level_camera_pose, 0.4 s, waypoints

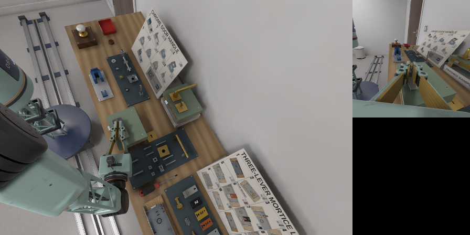R -170 798 285, -13 22 97, 99 1 13, 7. Base. Camera 891, 13 91 40, 99 -14 0
R458699321487522597599501513007 B500500500

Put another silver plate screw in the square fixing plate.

R458698321488523597599501512000
